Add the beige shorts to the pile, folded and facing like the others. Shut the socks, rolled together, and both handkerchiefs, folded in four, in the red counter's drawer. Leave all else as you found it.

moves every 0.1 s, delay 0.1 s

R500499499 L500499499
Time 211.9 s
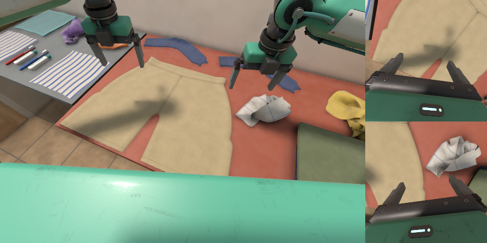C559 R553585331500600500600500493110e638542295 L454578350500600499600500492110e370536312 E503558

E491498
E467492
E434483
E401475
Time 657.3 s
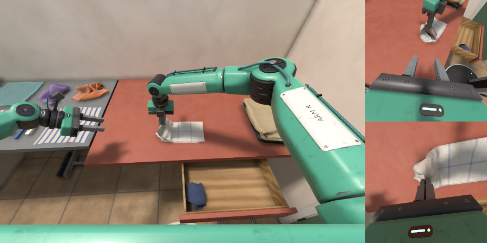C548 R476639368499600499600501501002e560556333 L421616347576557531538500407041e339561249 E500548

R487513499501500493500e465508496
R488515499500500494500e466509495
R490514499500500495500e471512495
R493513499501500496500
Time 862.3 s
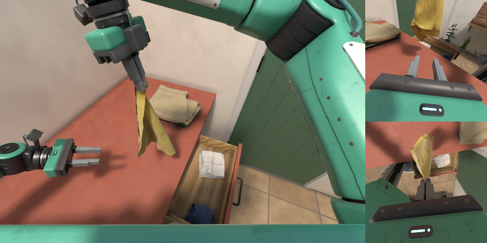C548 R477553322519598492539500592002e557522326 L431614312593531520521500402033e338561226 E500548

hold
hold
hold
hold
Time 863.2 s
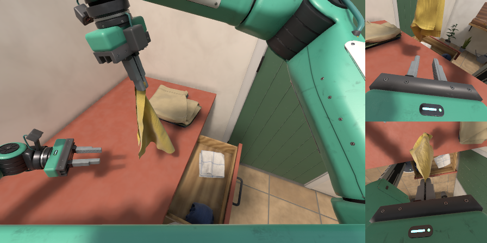C548 R477553322519598492540500592002e558521326 L431614312593531521522500402030e338561226 E500548

R502500501501507502500e505490496 L504498501501495499500
R501500503501509503500e506486494 L505497501500494499500
R500500504502511503500e507484493 L505497501500494499500
R501500504502511503500e507482492 L505496502500493500500
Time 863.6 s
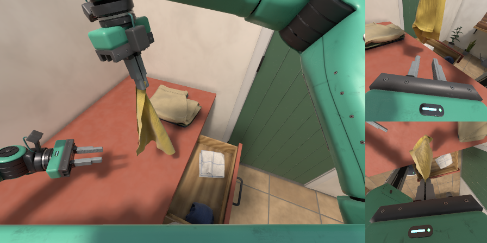C548 R477553324515599491550500586002e561516324 L433613313591530528529500404030e338561224 E500548

R501501504502511503500e507482491 L506496502500493500500
R501501504502511503500e506488493 L506497502501493499500
R501500504502511503500 L506497502501493499500
R501501504502511503500 L506497502501493499500
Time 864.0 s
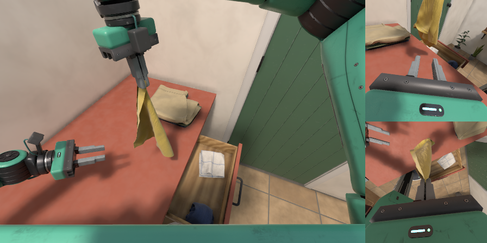C548 R477554326509599492564500577002e564509320 L435613314588528537539500408030e339561222 E500548

R501501504502512503500 L506497502500493499500
R500501504502512502500 L506496502500493499500
R500500504503511502500 L506496502501493499500
R501500504503511502500 L506496501501493499500
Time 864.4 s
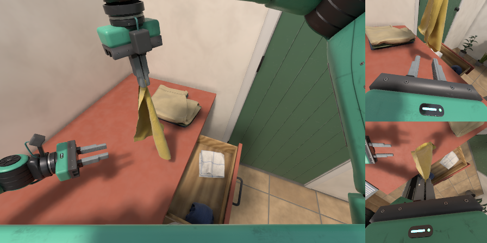C548 R477555328505600494576500565002e566509320 L437611315584527546548500412030e339562221 E500548

R501501503503511502500 L505496502501493500500
R501501504503511502500 L506497502500493500500
R501501504503511502500 L506497502500493499500
R501501504503511502500e502494497 L506496501501493499500
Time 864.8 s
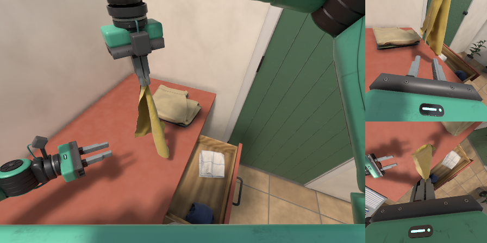C548 R477555331501600498586500551002e568508319 L439610317579526555557500418030e339565219 E500548

R501501503503511502500 L505496501501493499500
R501500503502509501500 L505497501501494500500
R501500503502508501500 L504498501501495500500
R501500502502506501500 L503498501500497500500
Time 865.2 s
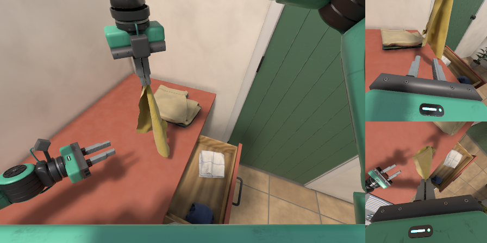C548 R477556333499600502593500538002e569506318 L441610318574525563565500424030e340569218 E500548

R501499501501504501500 L502498500500498500500
L502498499
R501499499501501500500
hold
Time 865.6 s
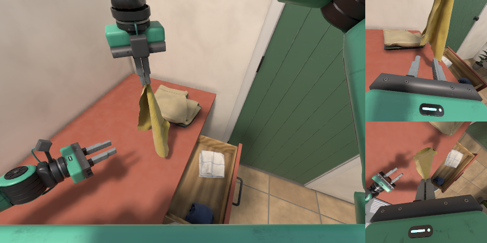C548 R476556333499600503594500533002e570505318 L441609318572524565567500426030e340570218 E500548

R501500498500500500500
hold
R502499499
hold
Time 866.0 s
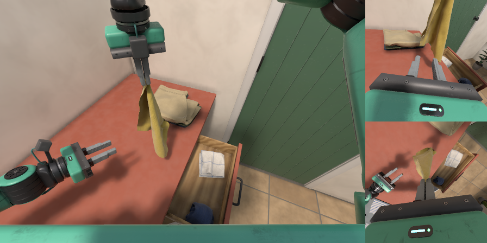C548 R476557333499600503594500533002e570505318 L441609318572524565567500425030e340570218 E500548

L501499499
hold
hold
hold
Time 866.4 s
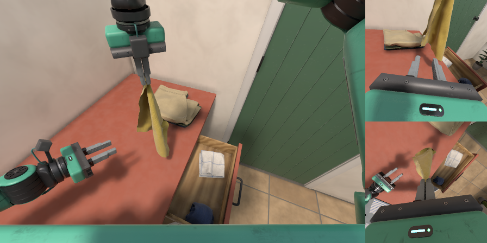C548 R476557333499600503594500533002e570505318 L442609318572524565567500425030e340570219 E500548

hold
hold
hold
hold
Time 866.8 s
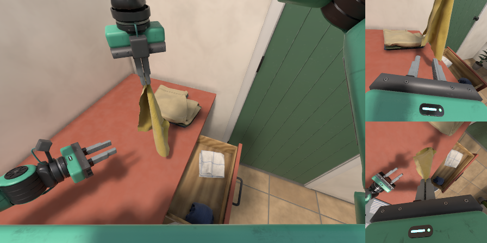C548 R476557333499600503594500533002e570505318 L441609318572524565567500425030e340570219 E500548

hold
hold
hold
hold
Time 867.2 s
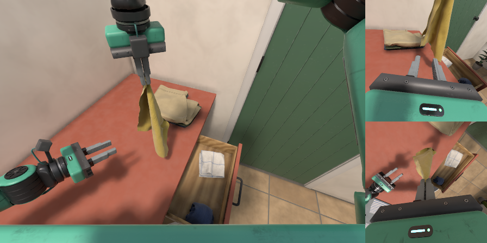C548 R476557333499600503594500533002e570505318 L442609318572524565567500425030e340570219 E500548

hold
L498499502500501500500
L495499504500503501500
L492499507499506502500
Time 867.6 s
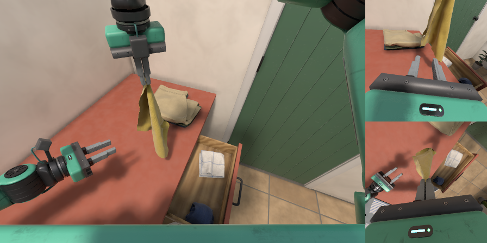C548 R476557333499600503594500533002e570505318 L441609319573525564566500425030e340570219 E500548

L490498510498509502500
L488498513498511503500
L486498515498512504500
L487499516498513504500
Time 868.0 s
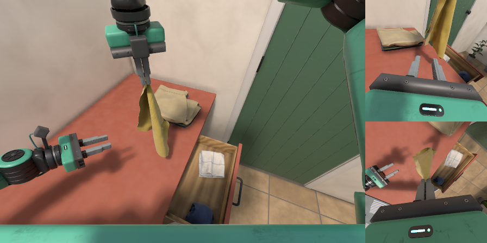C548 R476557333499600503594500533002e570505318 L435609324580529552554501416030e338563224 E500548

L490499515498513504500
L494499514498513504500
L498499513498513504500
L503499512499514503500
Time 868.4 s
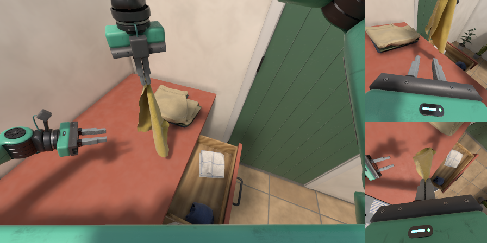C548 R477557333499600503594500533002e570505318 L431609331587535535537500407030e338561235 E500548

L506499511499514502500
L508499511500513501500
L509499512500514500500
L509500512500514500500
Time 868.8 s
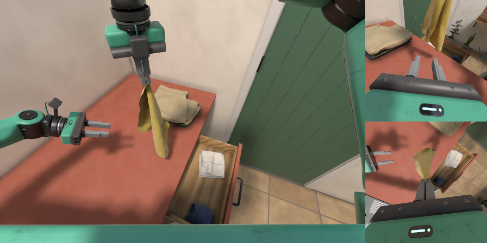C548 R477557333499600503594500533002e570505317 L434609336591538516517500401030e339559249 E500548

Re497501501 L509500513500514500500e509502538
L510500514500514500500e511505538
Re499502501 L510501513500513500500e512508537
L510500512500511500500e512509532
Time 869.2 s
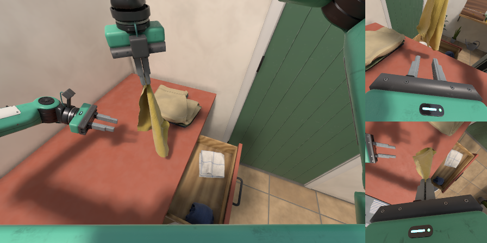C548 R476556333499600503594500533002e570505317 L437610342593537496496500400030e343558265 E500548

L508500509500509500500e511511526
L506500507501508500500e509509521
L505500505501505500500e507506515
L503499502500502501500e504504508
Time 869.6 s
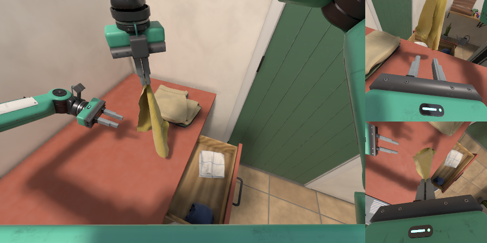C548 R476556333499600503594500533002e570505317 L440610346592537484483500401030e347562276 E500548

Le502501504
L501500498500500500500
hold
hold
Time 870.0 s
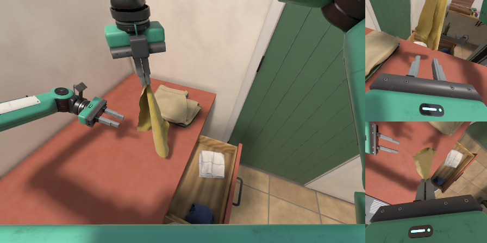C548 R476556333499600503594500533002e570505317 L440611347591537482481500402030e348563278 E500548

hold
hold
L511503499500499496503
L522508500499498493505e506519509
L527511500498498491500e506526507
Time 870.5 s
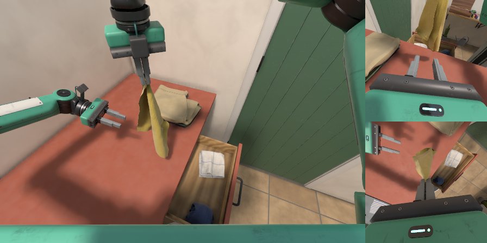C548 R476556333499600503594500533002e570505317 L443612347593534483482501402035e348564278 E500548

L525509499498498491500e507526507
L515505499
L506501499500499498500
hold
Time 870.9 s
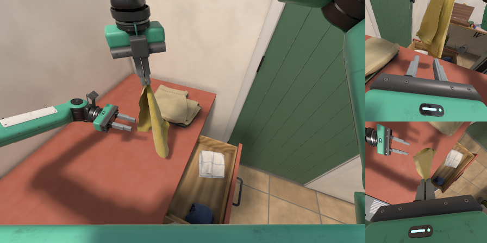C548 R476557333499600503594500533002e570505317 L451616347596524485484500401035e351573281 E500548

hold
hold
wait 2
L501498499
hold
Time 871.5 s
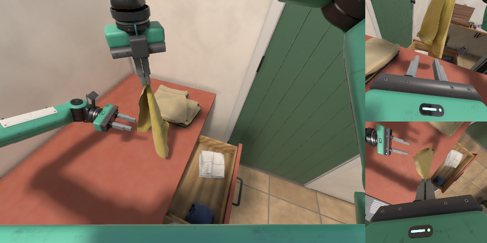C548 R476557333499600503594500533002e570505317 L451615347596524485485500401035e350573281 E500548

hold
hold
L509490498500497501497e499503497
L517481496500494501495e497506492
L521478494501493501500e497508491
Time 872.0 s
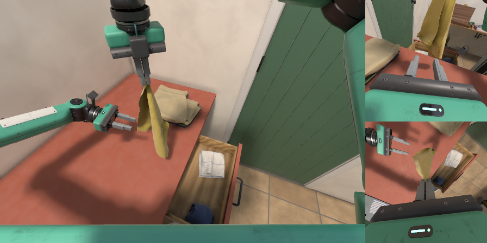C548 R476557333499600503594500533002e570505317 L452614347596524487487500401032e350574280 E500548

L519479495501494501500e498508493
L512486496500496501500
L504494498
hold
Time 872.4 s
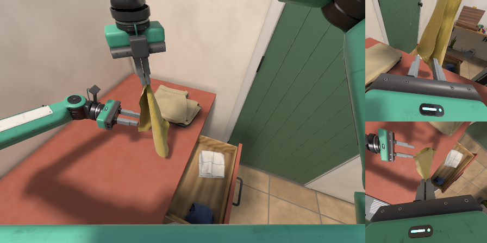C548 R476556333499600503594500533002e570505317 L459606345596526495495500400030e349576277 E500548

hold
hold
hold
L502500498
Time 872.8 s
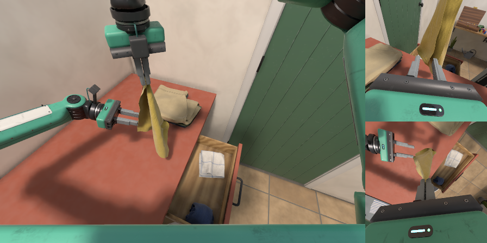C548 R476557333499600503594500533002e570505317 L459606345596526495495500400030e349576276 E500548

hold
hold
hold
hold
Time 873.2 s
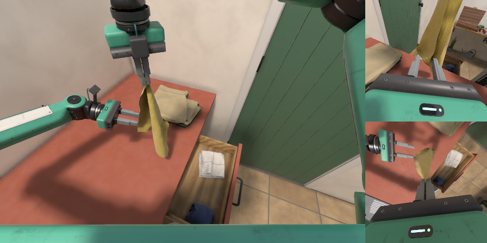C548 R476557333499600503594500533002e570505317 L460606345596526495495500400030e349576276 E500548

L505500499
L509501499e504508505
L512502499e505510506
L512502499e505509506
L512502499e505511505
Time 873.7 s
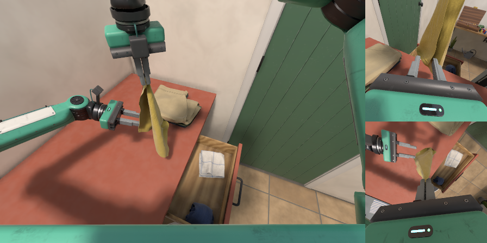C548 R476556333499600503594500533002e570505317 L462607345596526495495500400030e350578278 E500548

L511501500
L510501501
L509500501e505507506
Le504508503
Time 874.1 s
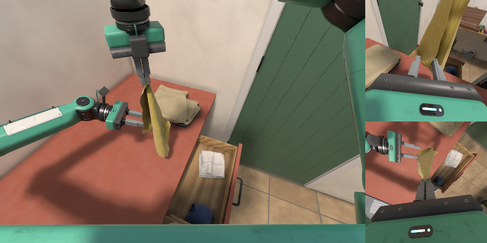C548 R476556333499600503594500533002e570505317 L467608345596526495495500400030e352581280 E500548

L502499499
hold
hold
hold
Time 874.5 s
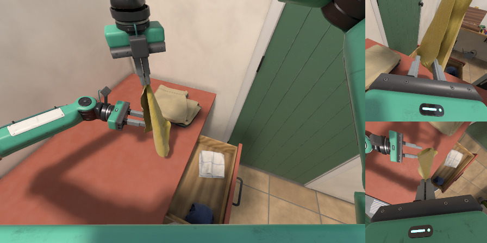C548 R476556333499600503594500533002e570505317 L468608346596526495495500400030e352583280 E500548

hold
L503499499500500500494
L504500499500500500486
L504500499
L503500499
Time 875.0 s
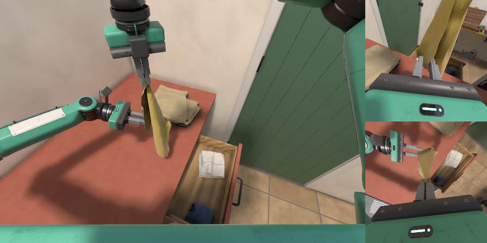C548 R476556333499600503594500533002e570505317 L469608346596526495495500400016e353583281 E500548

hold
hold
L501499499500500500484
hold
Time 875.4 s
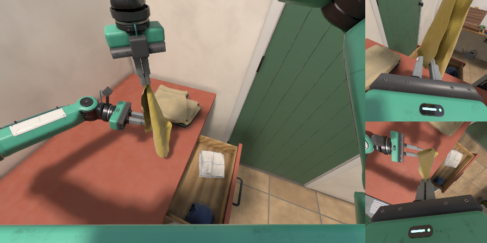C548 R476556333499600503594500533002e570505317 L469608346596526495495500400006e353584281 E500548

hold
hold
hold
hold
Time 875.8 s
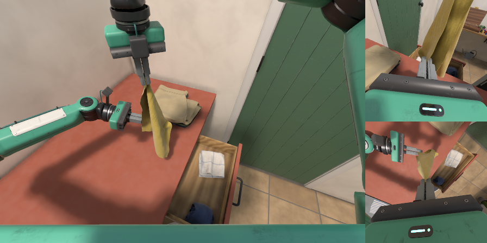C548 R476556333499600503594500533002e570505317 L469608346596526495495500400002e353584281 E500548

hold
hold
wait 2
R503499498500499500500 L501498500501500502500
R504499497500498500500 L500497501501501504500
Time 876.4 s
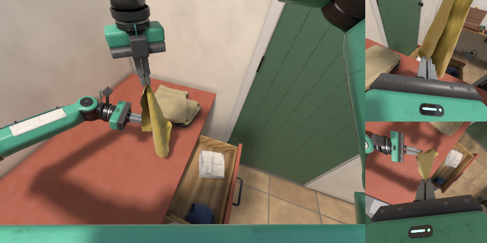C548 R476556333499600503594500533002e570505317 L469608346596526495495500400002e353584281 E500548

R506499495501496501500 L498496503501502505500
R508499494501494501500 L497496505502502507500
R510500493501493501500 L495494505502502510500
R511500493501492500500 L493492506503502511500
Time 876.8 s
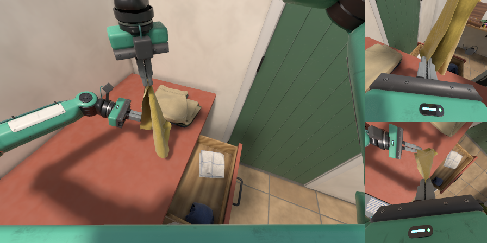C548 R478556331498600504592500538002e572505317 L468607347594533493493501400002e353581283 E500548

R511500492501491501500 L492491505503503512500
R510501492500490501500 L492491504502503512500e502481510
R511501492500491501500 L491491503502503511500e502481509
R511501492501491501500e511502499 L491490502503503511500e502485506
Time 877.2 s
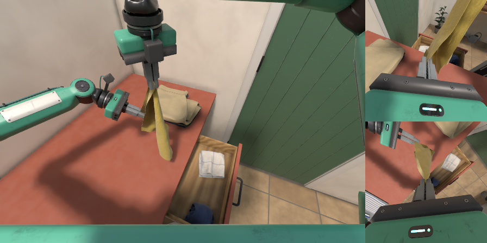C548 R482557329496600505586501550002e578507318 L464604350587549491488503401002e354574286 E500548

R511502492501491501500 L491490500503503512500
R511503492501491500500 L491489498503503512500
R512504492501491500500 L491489497503503511500
R511505493501491501500 L491489497502502511500
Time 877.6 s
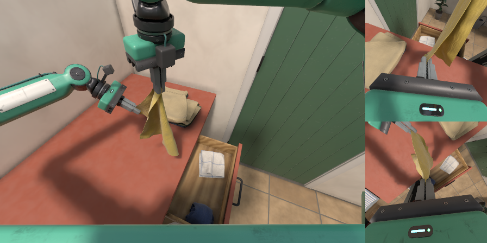C548 R487558326495600505579501562002e583508317 L460600351577563490483505402002e354567288 E500548

R511505492501491501500 L491488496502502512500
R511505492501491501500 L492489494503503512500
R511507492501490501500 L493489493503504512500
R512508492500491501500 L493489492502503512500
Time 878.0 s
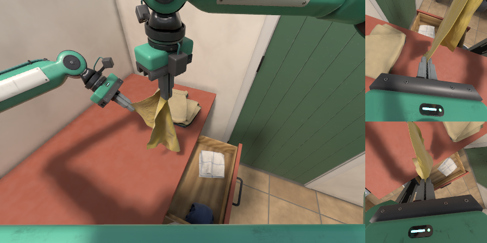C548 R491561323493600506570501572002e588511317 L455596349565575490479506402002e354562289 E500548

R512509492500491501500 L494489492502503512500
R511510492501491501500 L495489491503503511500
R511511492501491501500 L496490490503503511500
R511511493501491501500 L496490489502503512500
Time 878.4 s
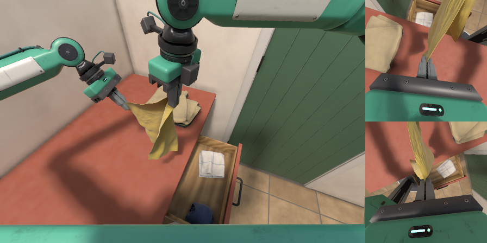C548 R495565320490599506559501581002e594515317 L452591346551586491473506404002e355557291 E500548

R511512493501490501500e512509500 L497491489502503512500e507485506
R511514492501490500500 L499491489503503512500
R511515492501491500500 L500492488503503511500
R511517492501492501500 L501492488502503511500
